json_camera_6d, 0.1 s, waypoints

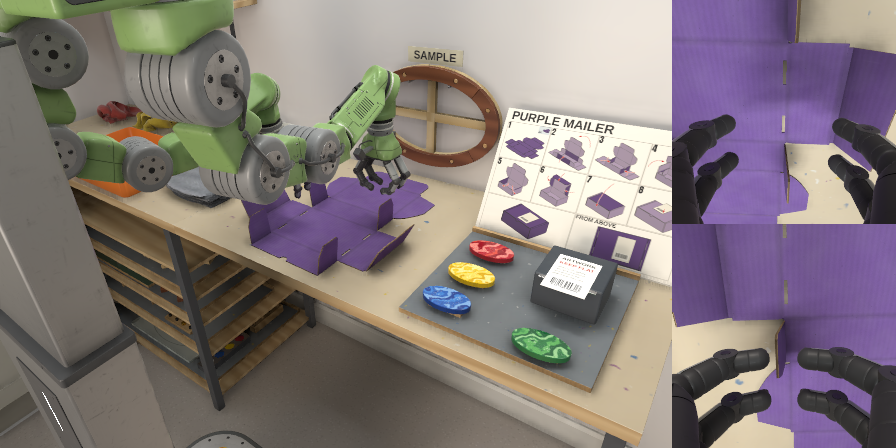R 111 -83 1239, 7 85 51, -76 -29 58, 20, tips 19 -18 131, 18 18 130, -18 18 130, -18 -18 130. L -123 -101 1302, 19 78 60, -76 -27 59, 82, tips 18 49 148, 18 -49 148, -18 -49 148, -18 49 148. Base. Camera 682, -7 -85 -51
{"right": {"position": [0.111, -0.083, 1.239], "rotation": [-0.641, 0.433, -0.634, -0.764, -0.287, 0.577], "gripper": 0.020, "thumb": [0.019, -0.018, 0.131], "index": [0.018, 0.018, 0.130], "middle": [-0.018, 0.018, 0.130], "ring": [-0.018, -0.018, 0.130]}, "left": {"position": [-0.123, -0.101, 1.302], "rotation": [-0.620, 0.566, -0.543, -0.762, -0.268, 0.590], "gripper": 0.082, "thumb": [0.018, 0.049, 0.148], "index": [0.018, -0.049, 0.148], "middle": [-0.018, -0.049, 0.148], "ring": [-0.018, 0.049, 0.148]}, "base": [0.000, 0.000, 0.000]}

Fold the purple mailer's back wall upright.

{"right": {"position": [0.110, -0.084, 1.239], "rotation": [-0.641, 0.433, -0.634, -0.764, -0.287, 0.577], "gripper": 0.021, "thumb": [0.019, -0.018, 0.131], "index": [0.018, 0.018, 0.130], "middle": [-0.018, 0.018, 0.130], "ring": [-0.018, -0.018, 0.130]}, "left": {"position": [-0.123, -0.101, 1.301], "rotation": [-0.622, 0.566, -0.541, -0.759, -0.267, 0.593], "gripper": 0.126, "thumb": [0.018, 0.074, 0.147], "index": [0.018, -0.074, 0.147], "middle": [-0.018, -0.074, 0.147], "ring": [-0.018, 0.074, 0.147]}, "base": [0.000, 0.000, 0.000]}
